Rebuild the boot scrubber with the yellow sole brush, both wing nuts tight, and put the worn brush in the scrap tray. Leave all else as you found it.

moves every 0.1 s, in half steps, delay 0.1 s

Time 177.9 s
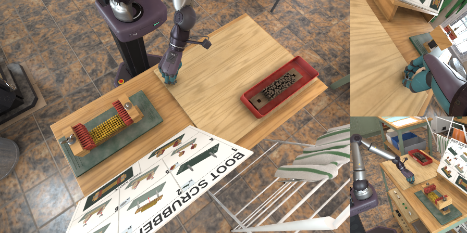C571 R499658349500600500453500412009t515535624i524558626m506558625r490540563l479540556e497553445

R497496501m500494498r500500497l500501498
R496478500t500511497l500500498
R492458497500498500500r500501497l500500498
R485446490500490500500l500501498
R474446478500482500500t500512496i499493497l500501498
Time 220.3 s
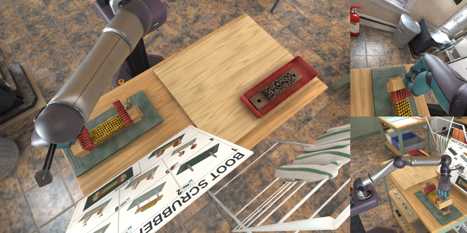C571 R417628274499600500400499508002t507530622i519535619m505557628r487560624l471588610e471591359

R500422522500488500500t505476502i503543506m500525497r501521497l501513494
R497432531500478500500t505468502i502549507m499534498r501525498l501510495
R494446546500468500500t504472500i499547503m499536499r501532499l501507496
R492456561500458500500t503482499i499531500r500522500
R491460570500454500500t502492499m499513499r500513499
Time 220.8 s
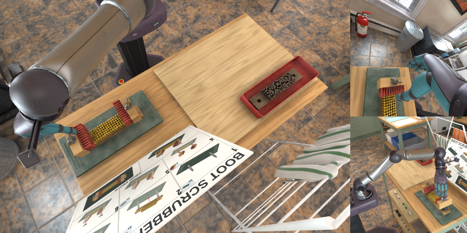C571 R416614281500600500400500492090t513493624i522596626m505600626r488597623l472601604e475581366

R490462572499452502500i499505499r500506499
R491464570499454502500e530426586
R491464570499454502500e516428586
R491464570500452500500e502426589
R488462571500452500500e484424595
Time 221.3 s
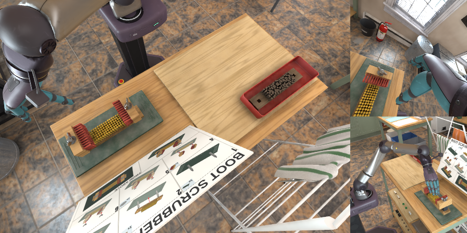C571 R414606296500600499409499458096t515488623i521604625m504607625r488606621l472602604e483564384

R488462571500452500500
R490464567500454500500
R491466563500456500500
R493472552500464500500
R493480541502474501500
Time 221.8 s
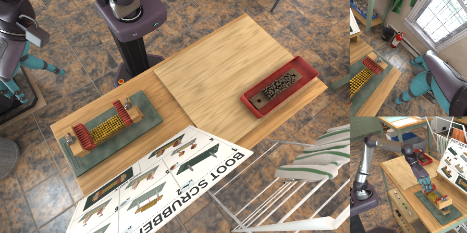C571 R412598310500600499429499429096t515488623i521604625m504607625r488606621l472602604e477548406

R495488523502486501500
R496494509500494500500
hold
hold
hold
